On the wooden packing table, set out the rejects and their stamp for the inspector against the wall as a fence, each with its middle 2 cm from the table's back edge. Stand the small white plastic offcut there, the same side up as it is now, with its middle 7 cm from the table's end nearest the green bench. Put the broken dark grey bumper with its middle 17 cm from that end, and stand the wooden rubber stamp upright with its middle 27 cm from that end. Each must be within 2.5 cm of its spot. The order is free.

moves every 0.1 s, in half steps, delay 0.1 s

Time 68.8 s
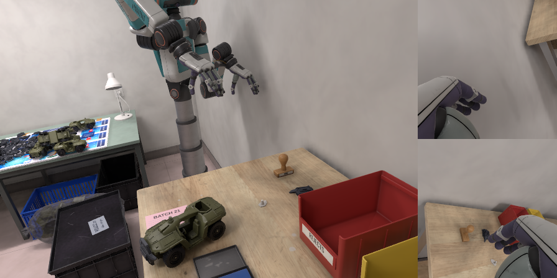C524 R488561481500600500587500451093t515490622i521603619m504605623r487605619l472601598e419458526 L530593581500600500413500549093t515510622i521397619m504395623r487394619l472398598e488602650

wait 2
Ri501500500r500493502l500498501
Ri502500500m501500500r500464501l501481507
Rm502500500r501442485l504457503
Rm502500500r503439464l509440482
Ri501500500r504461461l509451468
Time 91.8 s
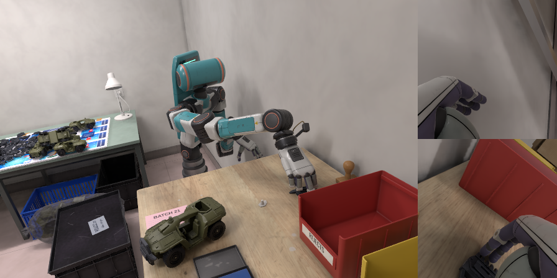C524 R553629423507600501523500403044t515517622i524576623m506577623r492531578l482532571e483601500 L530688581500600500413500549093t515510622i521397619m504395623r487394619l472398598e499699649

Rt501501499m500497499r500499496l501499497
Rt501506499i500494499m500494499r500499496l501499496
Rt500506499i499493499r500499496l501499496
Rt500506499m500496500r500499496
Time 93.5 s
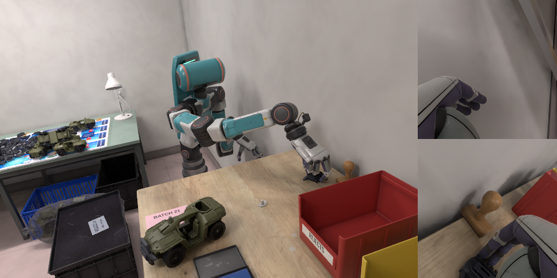C524 R570629443506600503555499417041t515517622i523573623m506572623r492529570l483531563e483604499 L530688581500600500413500549093t515510622i521397619m504395623r487394619l472398598e499699649

R540502549502482499500
R533502541e516492507
R523502528e508492507
R515502517500498500500e509500504
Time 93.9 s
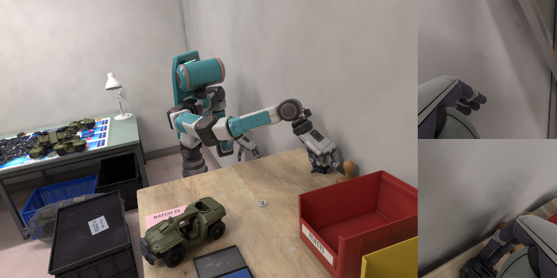C524 R578629453506600504566500425041t515517622i523573623m506572623r492529570l483531563e486604501 L530688581500600500413500549093t515510622i521397619m504395623r487394619l472398598e499700649

hold
hold
hold
Rt501505500i500497500
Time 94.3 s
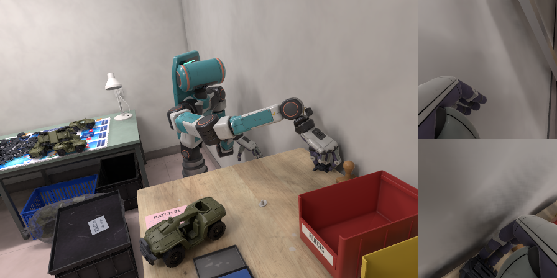C524 R580629455506600504567499425041t515517622i523572623m506572623r492529570l483531563e487604501 L530688581500600500413500549093t515510622i521397619m504395623r487394619l472398598e499700649

Rt500502500i500499500m500499500
Rt500499500i500501500m500501500r500500499
Rr500500499
Rt500499500i500501500m500501500r499500500
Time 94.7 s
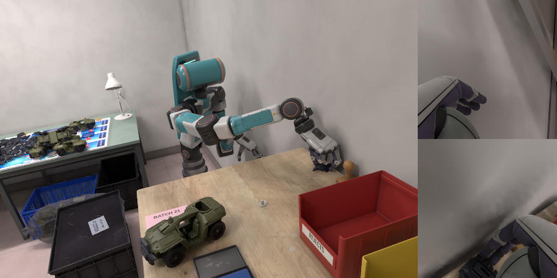C524 R580629455506600504567499426043t515515622i523573623m506573623r492529570l483531563e487604501 L530688581500600500413500549093t515510622i521397619m504395623r487394619l472398598e499700649

Rt500499500i500502500m500502500r499500500
Rt500497500i500504500m500504500r500500499
Rt500493500i500510500m500511500r500500502l500500502
R498500501t500491500i500512500m500515500r500501503
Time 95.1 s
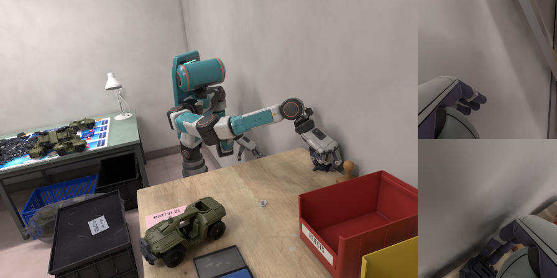C524 R580629455506600504567499426047t515513622i523576623m506575622r492529571l483531563e487604501 L530688581500600500413500549093t515510622i521397619m504395623r487394619l472398598e499700649

Rt500495500m500514500r499502504l500500502 L500500500
Ri500503500m500509500r500501503l500501502
Rm500500501r500501504l500502506
Ri500498500m500499500
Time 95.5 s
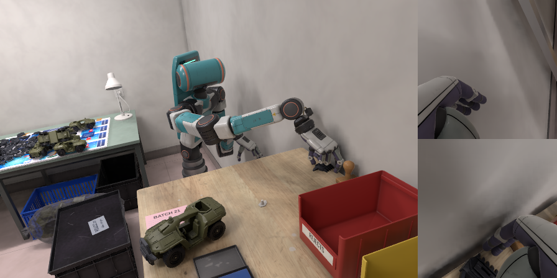C524 R580629455505600504567500426066t514507622i523586623m506590623r492531575l482531565e487604502 L530688581500600500413500549093t515510622i521397619m504395623r487394619l472398598e499700649

Rt501505500i500496500m500496500r500500501l500501503
R496500500t501510500i500494501m500494500r500499496l501499497
Rt501513499i500494500m500493499
Rm500494499r500499496l502499496
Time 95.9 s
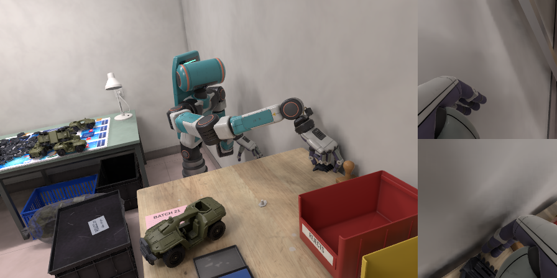C524 R579629455505600504567500426052t515515622i523580624m506585623r492530575l483531567e487604501 L530688581500600500413500549093t515510622i521397619m504395623r487394619l472398598e499700649

R501500502r500499496l501500496
Rt500501500i500498500m500498500r500499496l501500496
Rt500493501i501500500m500502501r500499496l501500497 L500498500
R501500502r500500498l500500501
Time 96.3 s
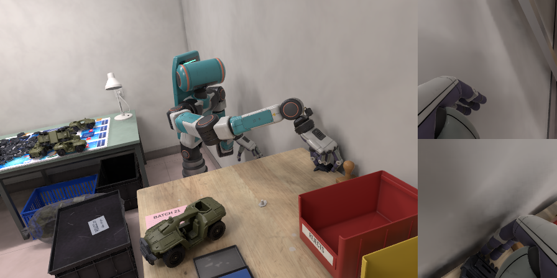C524 R580629455505600504567500426047t515519621i523579623m506581622r492529571l483531562e487604501 L530688581500600500413500549093t515510622i521397619m504395623r487394619l472398598e499700649

Rt500493501i500505500m500503501r499501502l500500504
R501500502r499501504l499501506 L500500500
Rt500497500r499501504
Rl500501504
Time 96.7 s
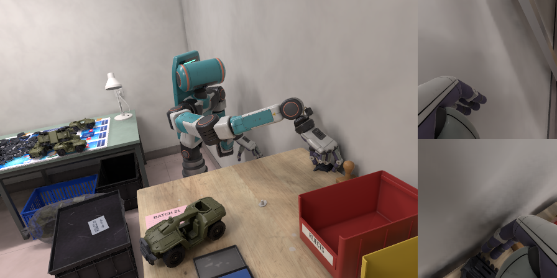C524 R580629456505600504567500426056t515513622i524583623m506584623r491530574l483531566e487604501 L530688581500600500413500549093t515510622i521397619m504395623r487394619l472398598e499700649

R500494500t500498500i500501500r500500501
R500480500t500498500i500502500m500502500r500500501
R495460499t500497500i500502500m500503500r500501501l500501502
R484442493i500502500r500501501l500501502
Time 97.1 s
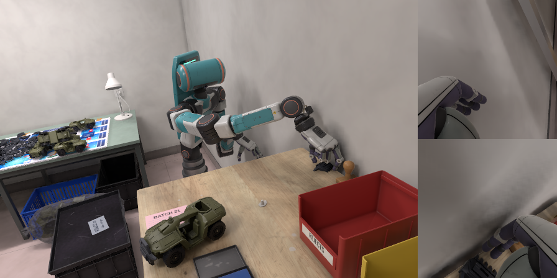C524 R580627456505600504567500426060t515511622i524585623m506585623r491531577l482532568e488603502 L530688581500600500413500549093t515510622i521397619m504395623r487394619l472398598e499700649

R464446482494502497500l500501502
R436468465487506494500
R415488453483510491500
R408496449482510489500l500500501e392522461
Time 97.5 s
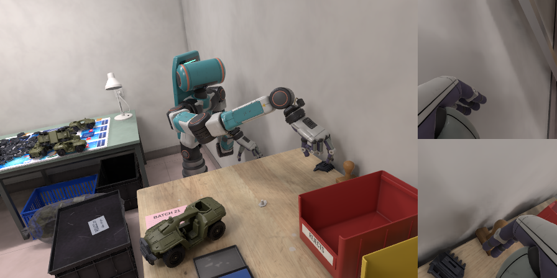C524 R569617450509600498564493424063t515509622i524587623m506587623r491532578l482533569e481601499 L530688581500600500413500549093t515510622i521397619m504395623r487394619l472398598e499700649

R407498452481508488500e391518468
R406500450480508489500l500500501
R408502449481510490500
R409500451481510490500
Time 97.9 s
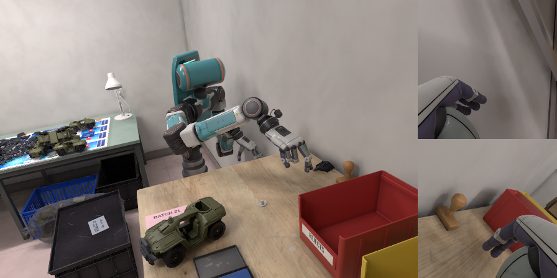C524 R549617438516597481557475422063t515509622i524587623m506587623r491532578l482532570e457606492 L530688581500600500413500549093t515510622i521397619m504395623r487394619l472398598e499699649

R407498452480510489500
R407500452480510489500
R416500454483508491500
R425500458486506492500
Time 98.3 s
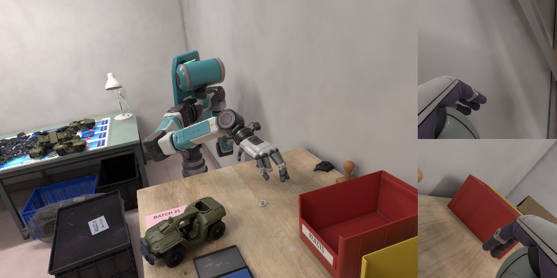C524 R527617425523591464548458423063t515509622i524587623m506587623r491532578l482532570e432611492 L530688581500600500413500549093t515510622i521397619m504395623r487394619l472398598e499699649

R441502467490504494500
R460502479
R480504489
R490502494 L500500500
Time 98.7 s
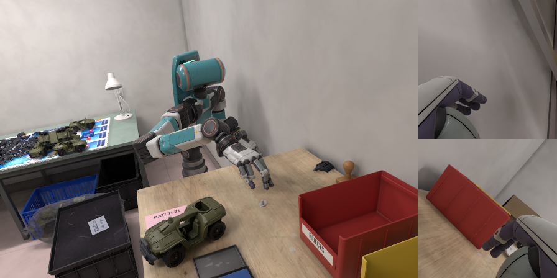C524 R519618420525588460546453425063t515509622i524587623m506587623r491532578l482532570e426612493 L530688581500600500413500549093t515510622i521397619m504395623r487394619l472398598e499699649

hold
hold
hold
Rt500516500i497495500m498491500
Rt500528499
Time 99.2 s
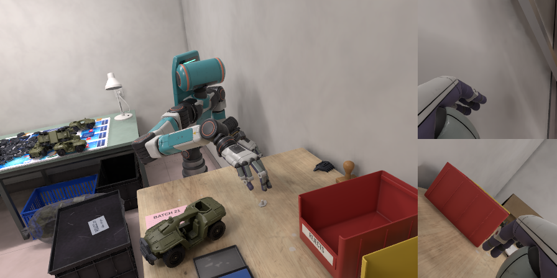C524 R518618419524588460546453424063t515509622i524587623m506587623r491532578l482532570e425612493 L530688581500600500413500549093t515510622i521397619m504395623r487394619l472398598e499699649

Rt500528498
Rt502527495i500497500
Rt503521494
Rt503515495i500498500
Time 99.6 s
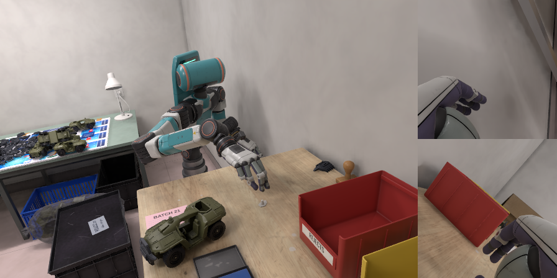C524 R518618419524588460546453424027t515538620i521582623m504578623r491532578l482532570e425612493 L530688581500600500413500549093t515510622i521397619m504395623r487394619l472398598e499699649

hold
hold
Rt500501500
hold
